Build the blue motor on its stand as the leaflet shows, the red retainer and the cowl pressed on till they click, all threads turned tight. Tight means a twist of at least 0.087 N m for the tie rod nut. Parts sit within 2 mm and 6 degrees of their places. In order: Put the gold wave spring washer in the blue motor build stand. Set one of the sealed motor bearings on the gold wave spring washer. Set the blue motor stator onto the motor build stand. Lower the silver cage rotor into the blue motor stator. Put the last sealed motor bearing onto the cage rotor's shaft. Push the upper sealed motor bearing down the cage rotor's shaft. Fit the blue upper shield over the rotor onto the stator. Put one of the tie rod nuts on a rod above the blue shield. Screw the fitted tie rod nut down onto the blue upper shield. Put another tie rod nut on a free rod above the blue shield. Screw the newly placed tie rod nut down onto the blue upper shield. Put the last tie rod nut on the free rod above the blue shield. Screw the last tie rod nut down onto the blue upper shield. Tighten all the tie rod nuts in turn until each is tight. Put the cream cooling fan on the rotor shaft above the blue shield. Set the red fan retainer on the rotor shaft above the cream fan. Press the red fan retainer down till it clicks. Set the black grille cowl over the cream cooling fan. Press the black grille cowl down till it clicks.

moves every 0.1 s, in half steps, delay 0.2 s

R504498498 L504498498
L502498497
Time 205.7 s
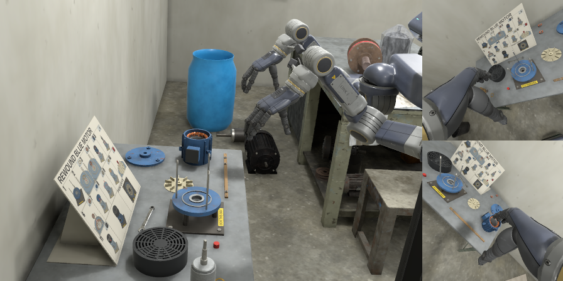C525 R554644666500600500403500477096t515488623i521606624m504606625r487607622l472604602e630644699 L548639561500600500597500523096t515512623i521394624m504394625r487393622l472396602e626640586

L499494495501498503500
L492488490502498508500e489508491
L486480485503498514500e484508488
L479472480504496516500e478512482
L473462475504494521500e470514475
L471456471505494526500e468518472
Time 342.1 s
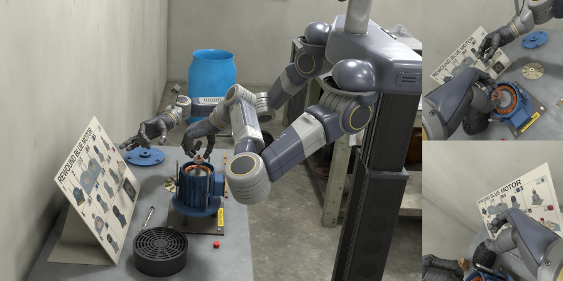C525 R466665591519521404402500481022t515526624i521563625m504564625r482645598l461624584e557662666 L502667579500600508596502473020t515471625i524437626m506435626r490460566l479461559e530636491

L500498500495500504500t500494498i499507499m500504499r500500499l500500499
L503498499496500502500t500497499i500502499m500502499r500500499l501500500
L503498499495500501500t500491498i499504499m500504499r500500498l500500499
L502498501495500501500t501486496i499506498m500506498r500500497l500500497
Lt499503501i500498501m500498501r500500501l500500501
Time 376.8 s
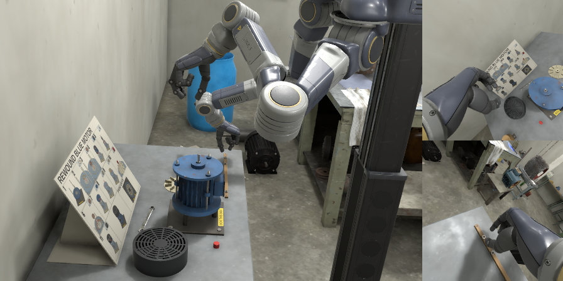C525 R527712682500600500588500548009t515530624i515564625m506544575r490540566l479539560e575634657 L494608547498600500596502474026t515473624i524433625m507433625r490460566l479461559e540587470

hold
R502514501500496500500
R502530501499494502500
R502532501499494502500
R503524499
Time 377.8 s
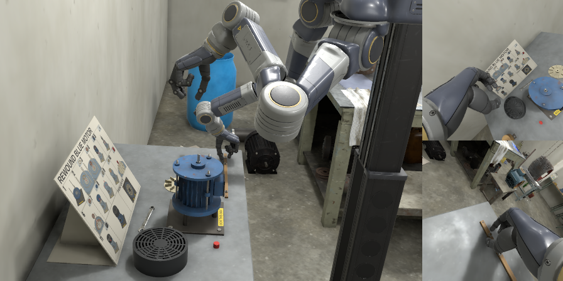C525 R527720682500600500586500552009t515530624i515564625m506544575r490540566l479539560e572633656 L494608547498600500596502474026t515473624i524433625m507433625r490460566l479461559e540587470

Rt500506500i500495500
hold
Ri501495500
Rt500505500i500499500
Rt500503499i500496499m500500499r500500499
R503500499t500507497i501491497m500500497r500500498l500500498
Rr500500497
Rt500505498i501493498m500500497r500500497l501500497
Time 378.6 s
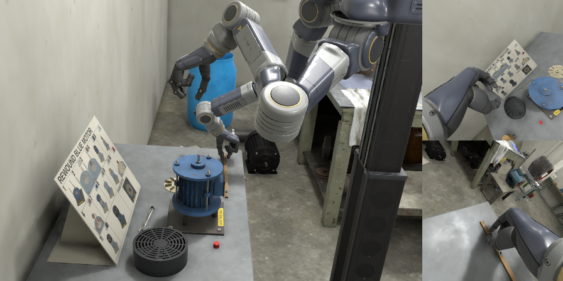C525 R527720682500600500586500552002t515535625i515561626m506544575r490540566l479539560e572633656 L494608547498600500596502474026t515473624i524433625m507433625r490460566l479461559e540587470

Rt500505499i501493498m500500497r500500497
Ri501492498m500500497r500500497l501501498
Rt500507499m500500497r500500497l500500498
Rt500508498i501491497m500500497r500500497l500500498
Ri501490497m500500497r500500497l500500498
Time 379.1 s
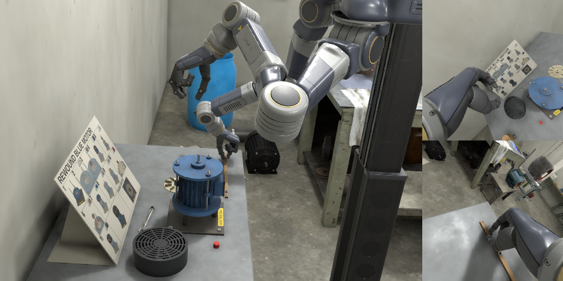C525 R527720682500600500586500552000t515537624i516558625m506544570r490540562l479540556e572633656 L494608547498600500596502474026t515473624i524433625m507433625r490460566l479461559e540587470

Rm500500497l500501498
Ri502490497m500500497r500501498l500501498
hold
Rt501509497m500501497r499501498l500501498
R499488497500498500500 L504500489500496500500
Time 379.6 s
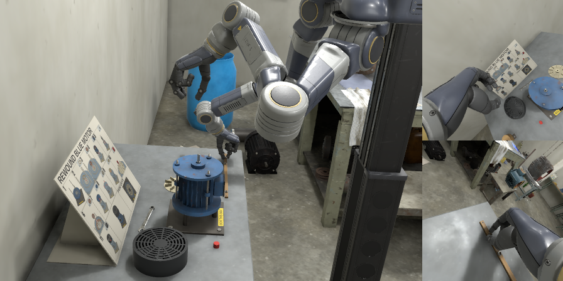C525 R527720682500600500586500552000t515537624i516558625m507544566r491540558l479540553e572633656 L494608547498600500596502474026t515473624i524433625m507433625r490460566l479461559e540587470

R496466495500492500500 L511500469500490500500
R481450484500482500500t500507498i501491497r500502499e514502504 L514496457500488500500
R458442465502468501500t500504499i500494498m500500501r500502500e499496506 L514490453500492500500
R442442449500460500500t500503499i500495498m500499502r500501501l500500501 L511490462500496500500
R434442442500458500500m500499503r500500502l501499502 L506496482500498500500
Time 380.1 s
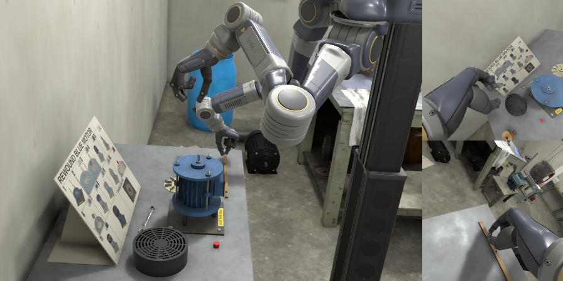C525 R525714680500600500582500557000t515538624i516558625m507545563r490541556l478541551e574634656 L495608542498600499598502479026t515473624i524433625m507433625r490460566l479461559e544588467

R433444441500458500500i501496499m500499503r500499503
R435446438500458500500t501506499i501495499l501499502
R441446435500458500500t501507498i501494498r500500501l500500501 L502498501
R446444430499456502500t501504499i500496499e462484505
R451444426499454502500i500495499
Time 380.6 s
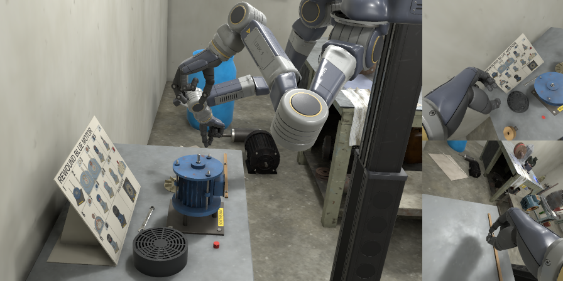C525 R507698664500600500553500585000t515537624i516558625m507544566r490542559l479540553e567632657 L496607537498600500598502481026t515473624i524433625m507433625r490460566l479461559e548588464

R455444424500452500500t501504499m500500501
R458446422500452500500r500499501
R465448418498452499500
R470450414498452499500l501500501e459480494
R475450413499452502500i501496498e457478493
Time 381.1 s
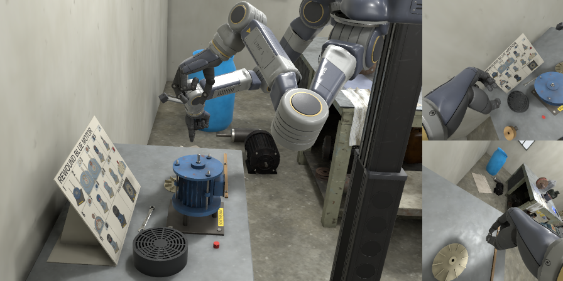C525 R493683644500600500512500599000t515537624i516558626m507544567r490542559l478541554e557628656 L497607537498600499598502481026t515473624i524433625m507433625r490460566l479461559e548588464

R480454409499450502500e459480487
R485456405500450500500e460482481
R490460403500450500500e461480476
R493464403497450501500e462480475
R496470402497452501500e464480471
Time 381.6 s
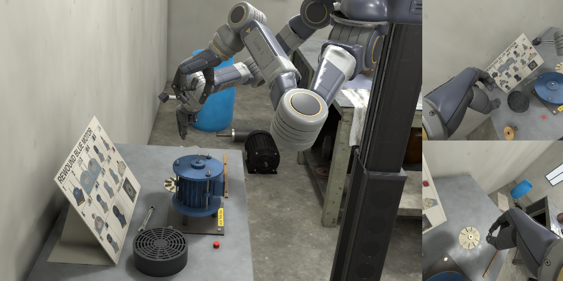C525 R486670619500600500465500594000t515536624i516558625m507544567r490541560l479541555e546623653 L496607537498600499598502481026t515473624i524433625m507433625r490460566l479461559e548588464

R499474400500452500500e465480465
R503484402500452500500e469482465
R506500408498452499500e477486468
R506514431497462501500t501506498i500495499e487494478
R505526464499476502500t501507498i501494499m500500499r500501499l500500499
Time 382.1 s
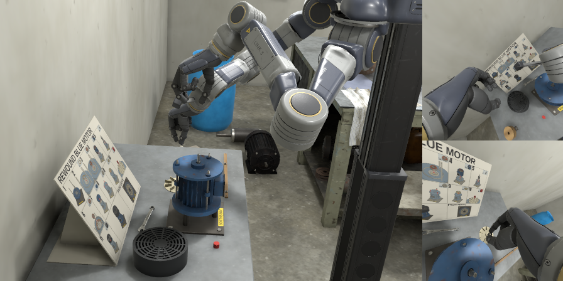C525 R485663591500600500426500568000t515536624i516558625m507544567r490541560l479541555e536617644 L496607537498600499598502481026t515473624i524433625m507433625r490460566l479461559e548588464

R503526490499490502500t501505499i501495499r500501498
R502518501t501503499
R501510503i500495498r499500500
Rt500504499m500500501r500500501
Ri500496499l500500501
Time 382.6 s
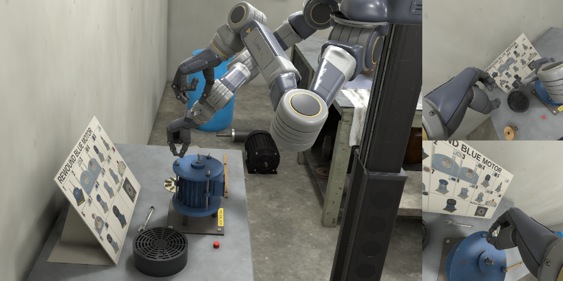C525 R486668580500600500414500551000t516537624i516558626m507544567r490542559l479541554e536617641 L496607536498600499598502481026t515473624i524433625m507433625r490460566l479461559e548588464

R503498502
hold
hold
L502498504
R502498504 L503498507
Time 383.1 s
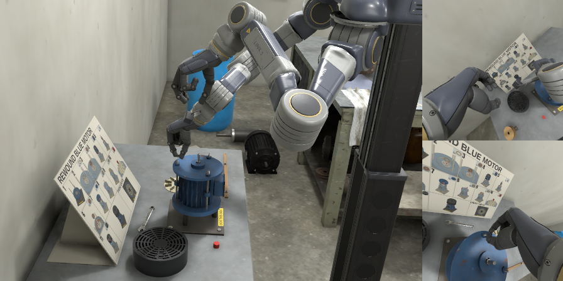C525 R486669580500600500414500552000t515537625i516558626m507544567r490542560l478541554e536618641 L496607536498600499598502481026t515473624i524433625m507433625r490460566l479461559e548588464

hold
hold
hold
R499504497
R497508493
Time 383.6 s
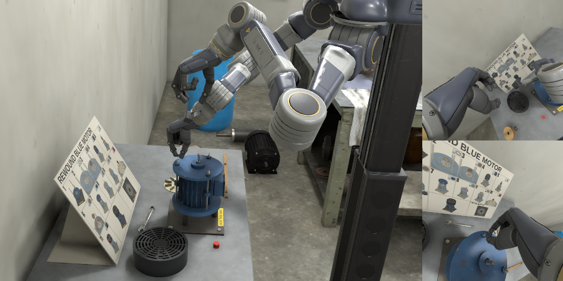C525 R486668581500600500414500552000t515537625i516558626m507544567r490542560l478541554e536618641 L496607537498600499598502481026t515473624i524433625m507433625r490460566l479461559e548588465

R498508496
R501504498
R502502501
hold
hold
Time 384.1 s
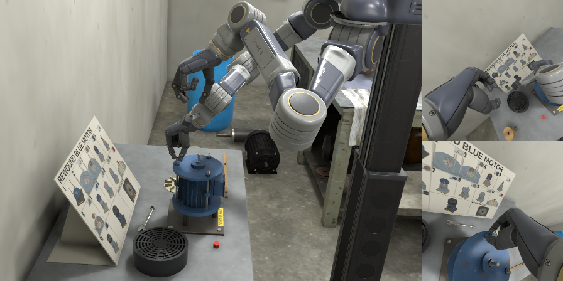C525 R485670580500600500414500552000t515537625i516558626m507544567r490542560l478541554e536618640 L496607537498600499598502481026t515473624i524433625m507433625r490460566l479461559e548588464

R503502502
hold
R502502501
R502502501
R503502502
R503502502
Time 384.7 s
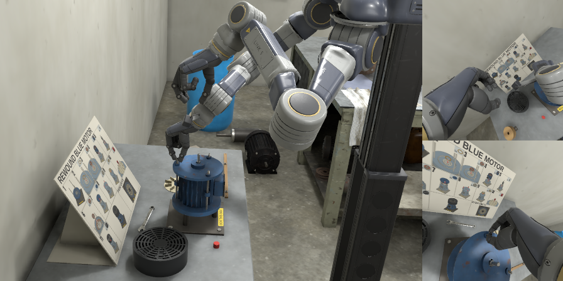C525 R485671580500600500414500552000t515537625i516558626m507544567r490542560l478541554e536618640 L496607537498600499598502481026t515473624i524433625m507433625r490460566l479461559e548588464

R501502503
R501504503
R503504502
R503504502
hold
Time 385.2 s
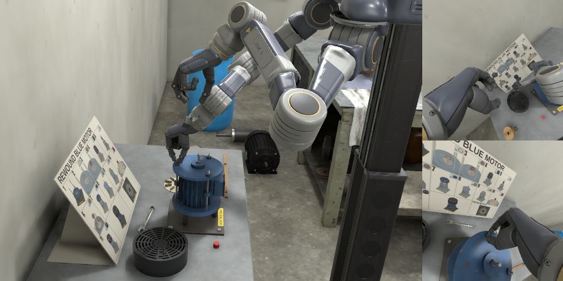C525 R485672580500600500414500552000t515536625i516558626m507544567r490542560l478541554e536618640 L496607537498600499598502481026t515473624i524433625m507433625r490460566l479461559e548588464

R501502503
hold
hold
Rt501508498i501492498m500500501r500500501
Rt500499499i500501499m500500502r500500502l500500501
Rt500495500i500505500m500500503l500500502
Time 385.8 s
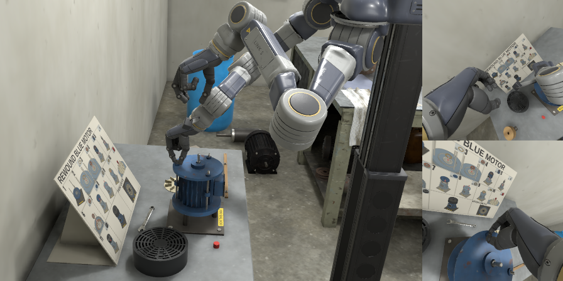C525 R485673580500600500414500552000t515536625i516557626m507544567r490542560l478541554e536619640 L497607537498600499598502481026t515473624i524433625m507433625r490460566l479461559e548588464

Rt497496500i503505500m500500503r500500503l500500503
Rt493499500i507502500m500500503
Rt490503500i509498500r500500502
Rt490505500i508495500m500500502r500500502l501500501
Rt496506500i504494500l501500501
